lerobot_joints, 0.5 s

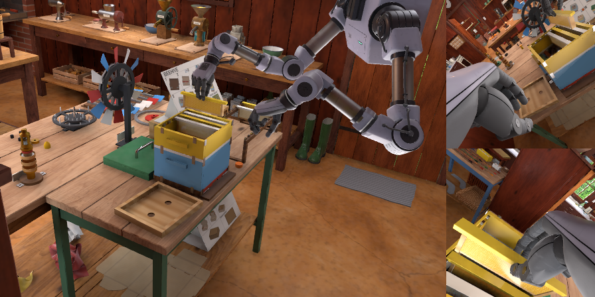R joints 35 -6 78 31 -88 -52, 620 -111 362, 5 10 -99, 49 86 11, 12, tips 14 33 124, 22 60 126, 5 61 125, -12 42 56, -28 40 52. L joints -7 37 133 43 -74 -2, 430 300 408, 8 -5 -100, -87 48 -10, 23, tips 15 -28 125, 22 -66 125, 5 -65 125, -11 -40 66, -27 -38 60. Torso joints 788. Base. Camera 646 1513 962, -7 -89 -46, -100 4 8
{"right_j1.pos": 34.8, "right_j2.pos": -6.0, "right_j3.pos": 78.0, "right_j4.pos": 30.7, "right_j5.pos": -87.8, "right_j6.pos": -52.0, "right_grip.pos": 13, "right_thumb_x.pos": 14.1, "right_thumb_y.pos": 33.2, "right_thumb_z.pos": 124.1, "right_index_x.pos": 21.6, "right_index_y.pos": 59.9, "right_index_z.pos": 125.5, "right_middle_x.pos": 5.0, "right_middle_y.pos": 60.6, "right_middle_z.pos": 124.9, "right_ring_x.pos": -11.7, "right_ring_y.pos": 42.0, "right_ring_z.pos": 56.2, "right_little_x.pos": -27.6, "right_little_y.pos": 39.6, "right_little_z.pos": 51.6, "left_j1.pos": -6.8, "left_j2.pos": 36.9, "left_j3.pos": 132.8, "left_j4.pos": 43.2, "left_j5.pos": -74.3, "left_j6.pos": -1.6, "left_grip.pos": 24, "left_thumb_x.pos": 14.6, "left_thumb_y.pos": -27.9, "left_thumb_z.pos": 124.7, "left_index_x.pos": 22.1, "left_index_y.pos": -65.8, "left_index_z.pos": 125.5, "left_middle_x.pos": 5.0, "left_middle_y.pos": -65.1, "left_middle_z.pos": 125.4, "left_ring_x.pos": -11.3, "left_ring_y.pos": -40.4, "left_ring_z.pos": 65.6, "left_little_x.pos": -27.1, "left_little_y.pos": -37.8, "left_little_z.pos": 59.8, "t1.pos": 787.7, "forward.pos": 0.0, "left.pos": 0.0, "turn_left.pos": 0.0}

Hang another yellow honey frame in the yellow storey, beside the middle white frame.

{"right_j1.pos": 42.8, "right_j2.pos": -11.7, "right_j3.pos": 58.8, "right_j4.pos": 26.1, "right_j5.pos": -76.1, "right_j6.pos": -54.7, "right_grip.pos": 1, "right_thumb_x.pos": 20.1, "right_thumb_y.pos": 63.2, "right_thumb_z.pos": 111.1, "right_index_x.pos": 20.6, "right_index_y.pos": 43.1, "right_index_z.pos": 118.6, "right_middle_x.pos": 5.0, "right_middle_y.pos": 46.6, "right_middle_z.pos": 117.9, "right_ring_x.pos": -11.7, "right_ring_y.pos": 43.0, "right_ring_z.pos": 55.2, "right_little_x.pos": -27.6, "right_little_y.pos": 40.6, "right_little_z.pos": 50.7, "left_j1.pos": -6.8, "left_j2.pos": 37.0, "left_j3.pos": 132.8, "left_j4.pos": 43.3, "left_j5.pos": -74.3, "left_j6.pos": -1.5, "left_grip.pos": 23, "left_thumb_x.pos": 14.7, "left_thumb_y.pos": -27.9, "left_thumb_z.pos": 124.8, "left_index_x.pos": 22.6, "left_index_y.pos": -66.3, "left_index_z.pos": 125.6, "left_middle_x.pos": 5.0, "left_middle_y.pos": -65.0, "left_middle_z.pos": 125.4, "left_ring_x.pos": -11.4, "left_ring_y.pos": -40.4, "left_ring_z.pos": 65.7, "left_little_x.pos": -27.1, "left_little_y.pos": -37.8, "left_little_z.pos": 59.9, "t1.pos": 787.7, "forward.pos": 0.0, "left.pos": -0.1, "turn_left.pos": 0.0}
